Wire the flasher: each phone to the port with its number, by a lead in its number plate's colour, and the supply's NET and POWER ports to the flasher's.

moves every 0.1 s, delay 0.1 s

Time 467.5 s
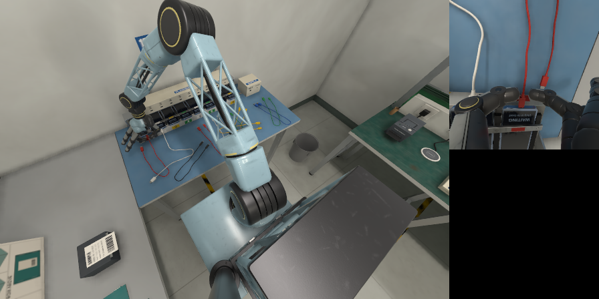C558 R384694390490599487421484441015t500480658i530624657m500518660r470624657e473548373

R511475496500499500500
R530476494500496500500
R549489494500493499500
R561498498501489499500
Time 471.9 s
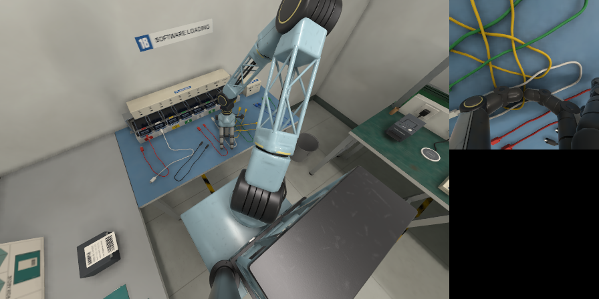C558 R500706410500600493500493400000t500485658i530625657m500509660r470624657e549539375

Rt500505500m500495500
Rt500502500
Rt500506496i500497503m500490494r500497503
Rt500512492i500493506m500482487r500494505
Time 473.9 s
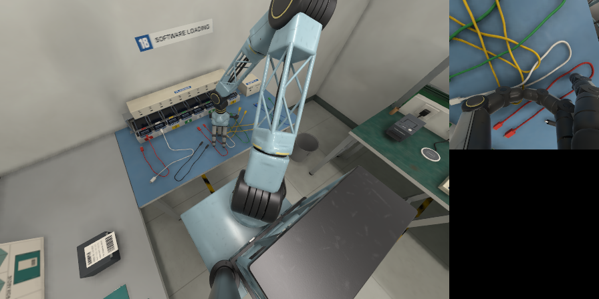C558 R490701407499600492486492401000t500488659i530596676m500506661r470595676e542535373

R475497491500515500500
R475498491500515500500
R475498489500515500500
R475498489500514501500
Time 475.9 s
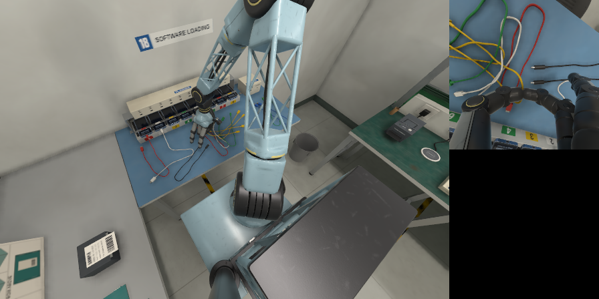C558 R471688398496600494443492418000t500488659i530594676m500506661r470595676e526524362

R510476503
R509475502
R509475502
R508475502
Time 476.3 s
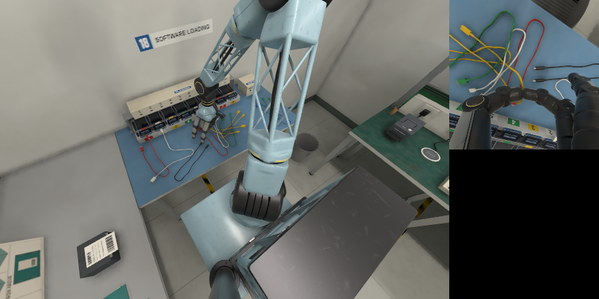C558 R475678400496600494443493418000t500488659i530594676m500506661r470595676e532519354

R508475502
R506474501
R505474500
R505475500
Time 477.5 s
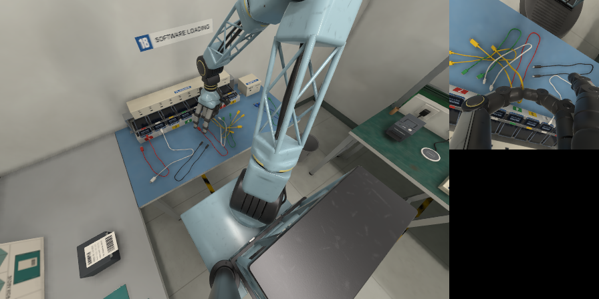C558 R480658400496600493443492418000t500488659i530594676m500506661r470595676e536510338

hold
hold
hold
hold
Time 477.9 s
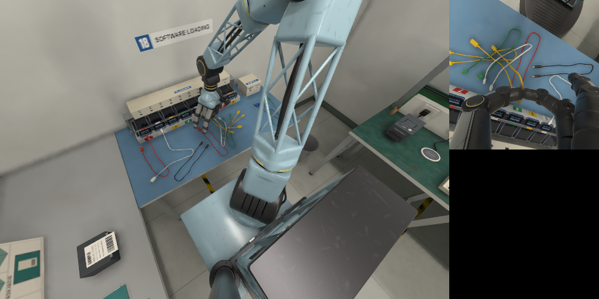C558 R480658400496600493443492418000t500488659i530594676m500506661r470595676e536510338

hold
hold
hold
hold
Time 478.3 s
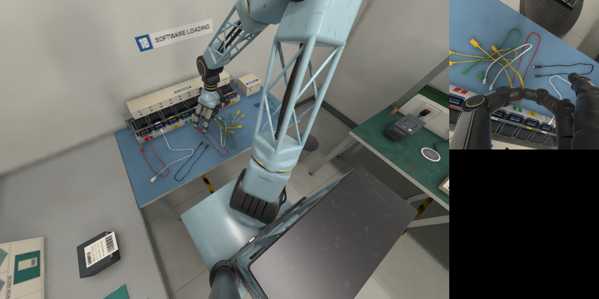C558 R480658400496600493443492418000t500488659i530594676m500506661r470595676e536510338

hold
hold
R503490501
R505480501
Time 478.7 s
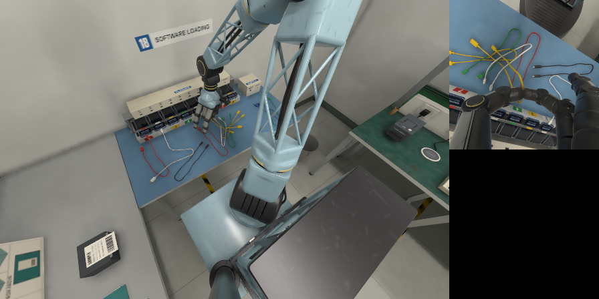C558 R480658400496600493443492418000t500488659i530594676m500506661r470595676e536510338

R507474501
R507474502
R506474503
R506473502
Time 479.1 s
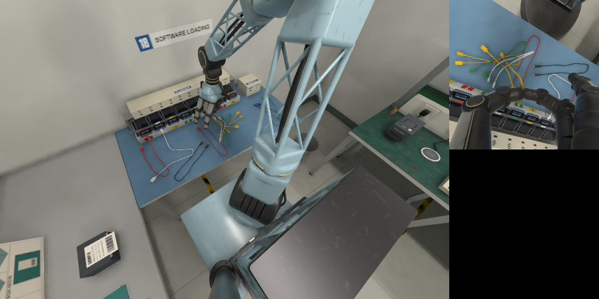C558 R482649401496600494443492418000t500488659i530594676m500506661r470595676e536507330

R505473501
R504473501
R504473502
R504473502
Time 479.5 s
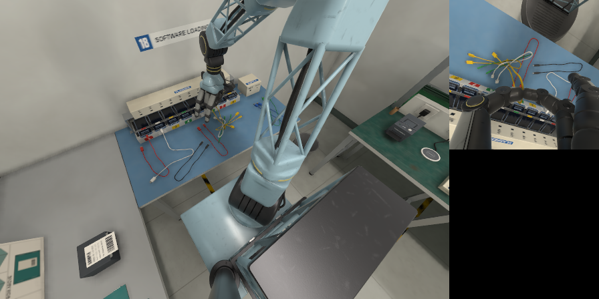C558 R485638402496600494443492418000t500488659i530594676m500506661r470595676e534504322

R503475501
R501477501
R500485501
hold
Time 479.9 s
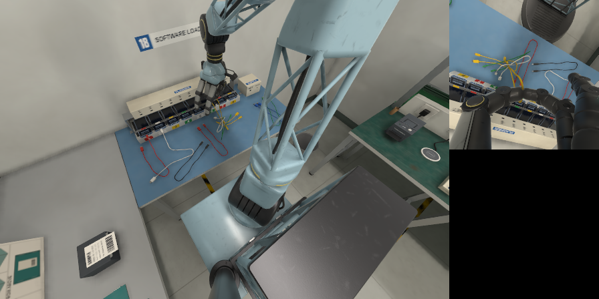C558 R486627402496600494443492418000t500488659i530594676m500506661r470595676e531502314

hold
hold
hold
hold
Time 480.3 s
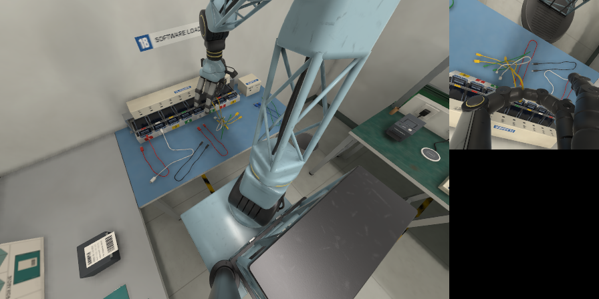C558 R486625402496600493443492418000t500488659i530594676m500506661r470595676e530501314

hold
hold
hold
hold
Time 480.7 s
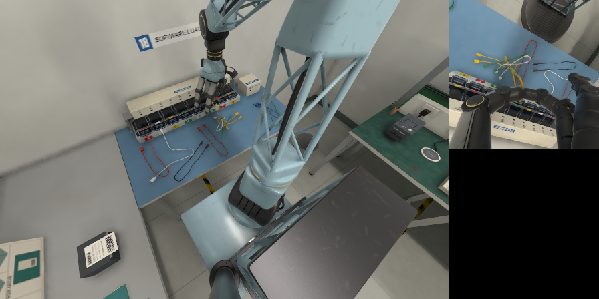C558 R486625402496600493443492418000t500488659i530594676m500506661r470595676e530501314

hold
R492500494500508500500
R483500489500517500500
R478500486500523500500
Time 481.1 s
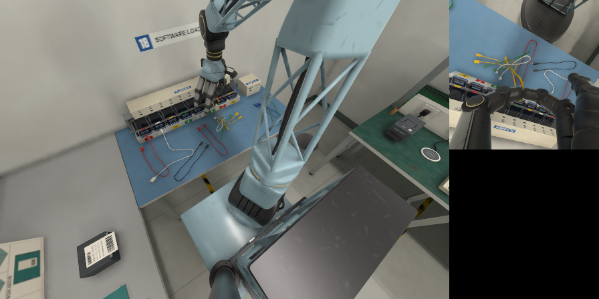C558 R485626402495600493440492421000t500488659i530594676m500506661r470595676e529501313

R478500486500526500500
R480500487500527500500
R479500487500527500500
R478500486500524501500
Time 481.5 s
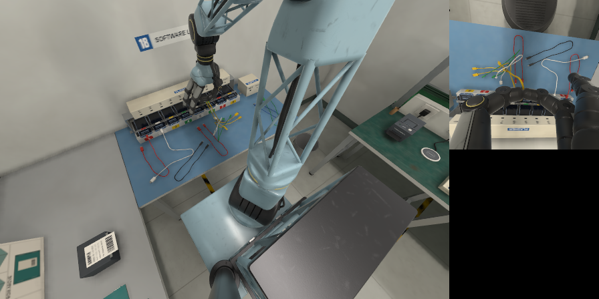C558 R476626396494600496415493447000t500488659i530594676m500506661r470595676e524500308

R480501487500520501500
R487500492500512500500
hold
hold
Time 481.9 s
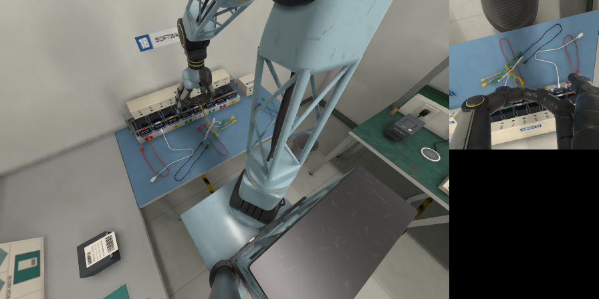C558 R468626391493600498404493474000t500488659i530594676m500506661r470595676e521499305

hold
R500500500500500501500
R500500500
hold
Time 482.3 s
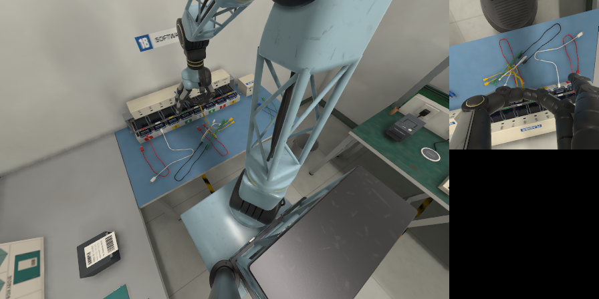C558 R468626391493600498404492474000t500488659i530594676m500506661r470595676e521499305

hold
hold
hold
R509497505500499500500
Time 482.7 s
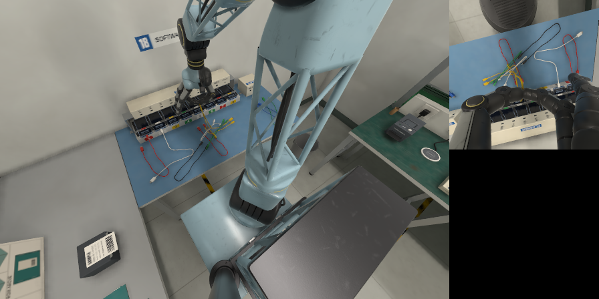C558 R468626391492600498404492474000t500488659i530594676m500506661r470595676e521499305

R519495511500497500500
R528494517500495500500
R531494519500494500500
R531493520500493499500
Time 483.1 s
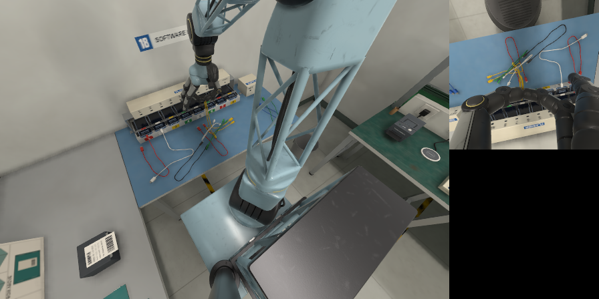C558 R476624396492600497405492469000t500488659i530594676m500506661r470595676e522499305

R531493519500492499500e512502509
R531493520500492500500e514502510
R532494520500493500500
R531495521500493499500
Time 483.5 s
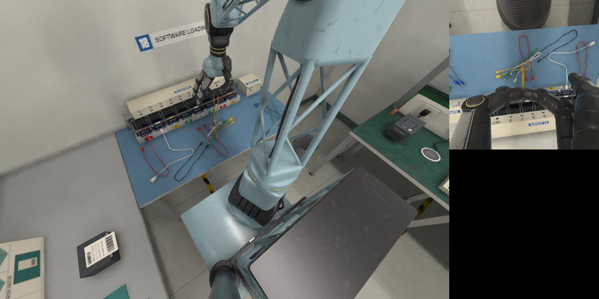C558 R489621404492600496409491459000t500488659i530594676m500506661r470595676e527500308

R530495521500493499500
R528496519501495500500
R523497516501497500500
R513498509500498499500
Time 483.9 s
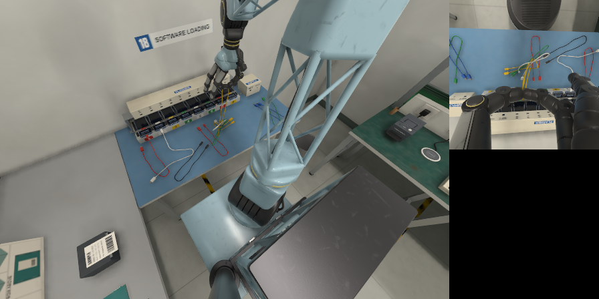C558 R501620413493600496413492451000t500488659i530594676m500506661r470595676e532501313

R504499503500499499500
hold
hold
R500500500
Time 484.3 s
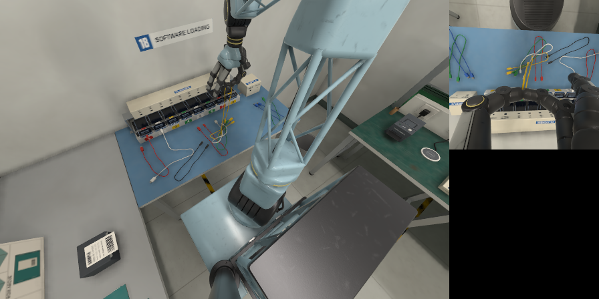C558 R504619414493600496414492450000t500488659i530594676m500506661r470595676e534502315

hold
hold
hold
hold
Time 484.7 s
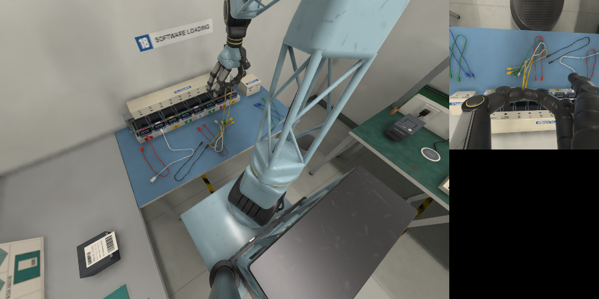C558 R504619414493600496414492450000t500488659i530594676m500506661r470595676e534502315

hold
hold
hold
Rm500476482
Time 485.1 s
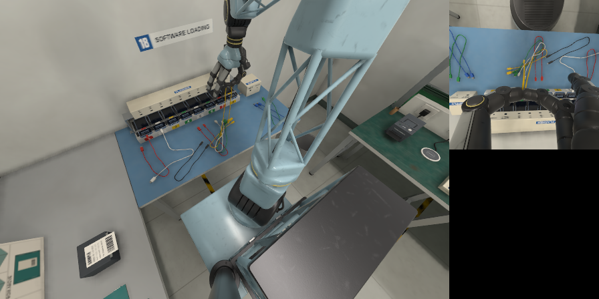C558 R504619414493600496414492450000t500488659i530594676m500506661r470595676e533502315

hold
hold
hold
hold
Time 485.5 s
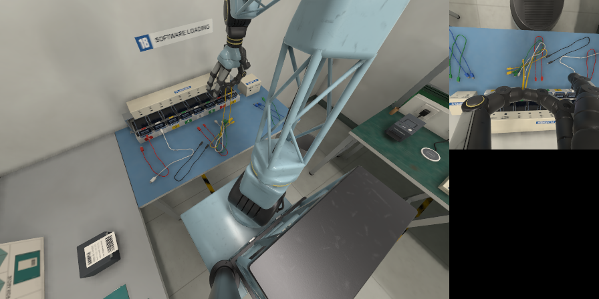C558 R503619414493600496414492450000t500488659i530594676m500506661r470595676e533502315

hold
hold
hold
hold
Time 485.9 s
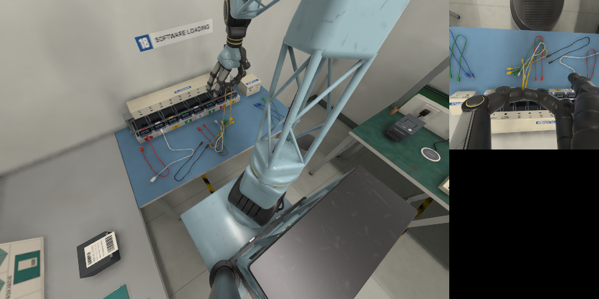C558 R503619414493600496414492450000t500488659i530594676m500506661r470595676e533502315

hold
hold
hold
hold
R496488500
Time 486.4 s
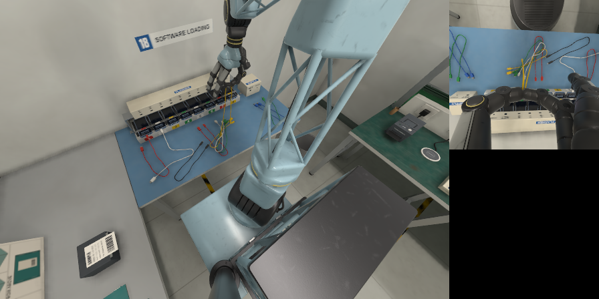C558 R503619414493600496414492450000t500488659i530594676m500506661r470595676e533502315

R493476499
R490469498
R491472497
R495482499
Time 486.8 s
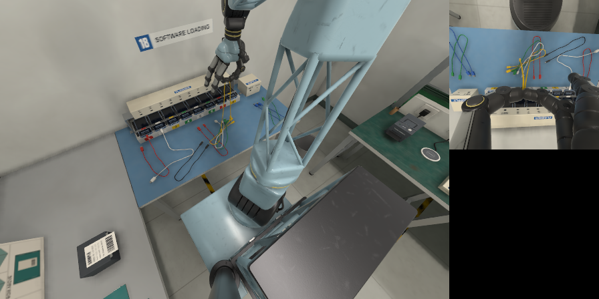C558 R501611414493600496414493450000t500488659i530594676m500506661r470595676e531501311

hold
hold
R500500501
hold
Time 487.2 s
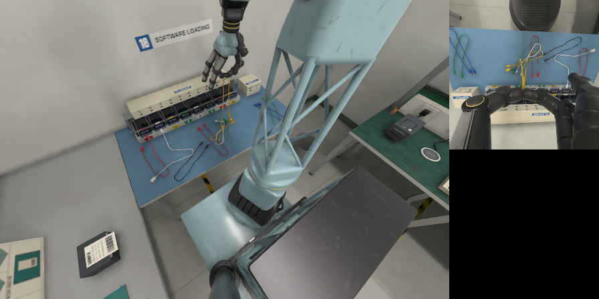C558 R500607413493600496414492450000t500488659i530594676m500506661r470595676e529500309

hold
hold
R521504507
R532508511
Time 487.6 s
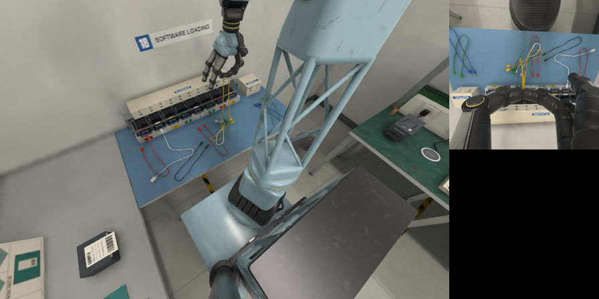C558 R500607414493600496414492450000t500488659i530594676m500506661r470595676e529500310

R495503500
R453495486e490498494
R485499495e501500499
R545508515
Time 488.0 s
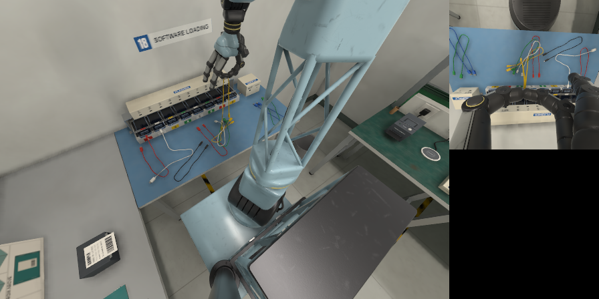C558 R497608413493600496414492450000t500488659i530594676m500506661r470595676e529501310

R522504508
R460493487
R472495488
R531507505
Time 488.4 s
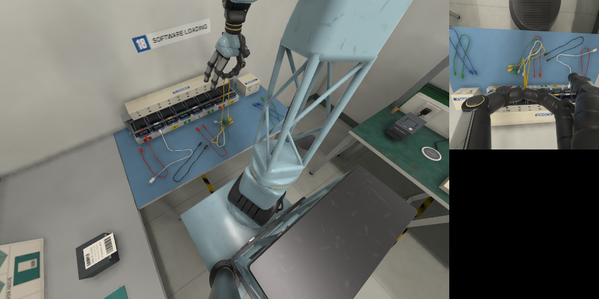C558 R497609413492600495414491450000t500488659i530594676m500506661r470595676e527501309

R541508514
R505504506
R480498496
R479495490
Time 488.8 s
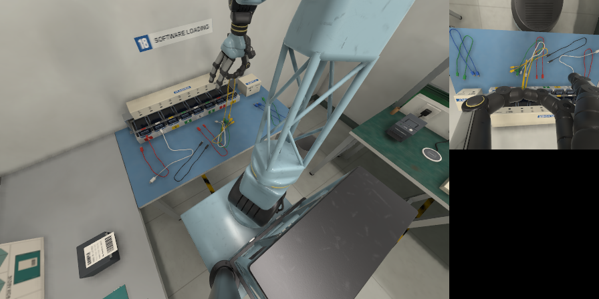C558 R504611415492600495414491450000t500488659i530594676m500506661r470595676e529502310

hold
hold
hold
R497499498
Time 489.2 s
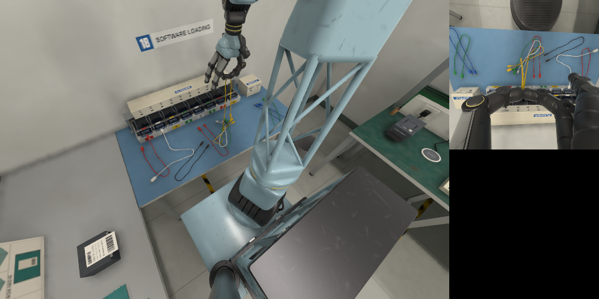C558 R502610415493600496414492450000t500488659i530594676m500506661r470595676e530501311

hold
hold
hold
hold
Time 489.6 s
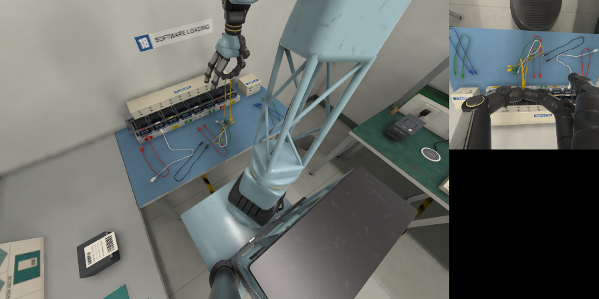C558 R502609415493600496414492450000t500488659i530594676m500506661r470595676e531501311

hold
hold
hold
R503498499500510500500
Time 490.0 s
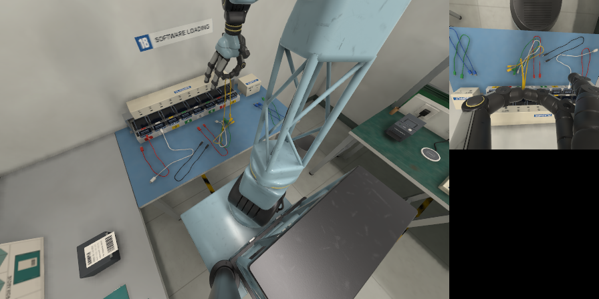C558 R502609415493600496414492450000t500488659i530594676m500506661r470595676e531501311

R507497500500521500500
R507496499500526500500
R506497499500526500500
R506497500500526500500
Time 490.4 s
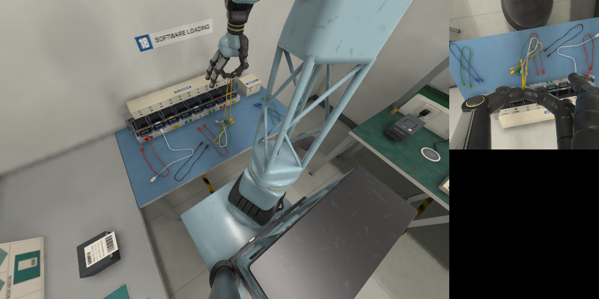C558 R504608415493600498404492472000t500488659i530594676m500506661r470595676e529500309

R506497500500526500500
R505496500500526500500
R504496499500525500500
R504496499500525500500t500516489
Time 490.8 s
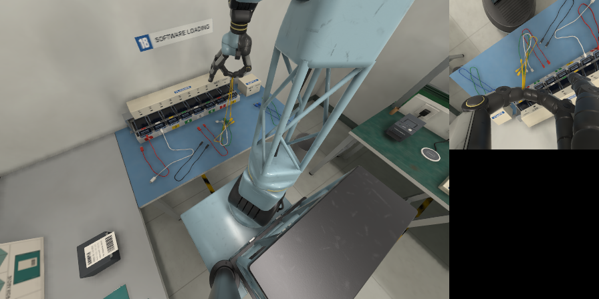C558 R506607415492600500401492510000t500488659i530594676m500506661r470595676e527500306

R505495500500526500500
R506494501500526500500
R506494500500523500500
R503496500500514500500
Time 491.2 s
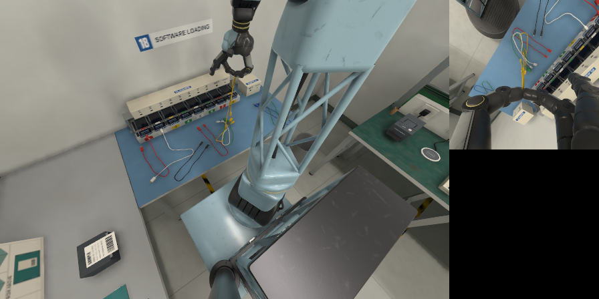C558 R508605415493600503411493546000t500488659i530594676m500506661r470595676e525499304

R501498500
R500499500500501500500
hold
R500500500
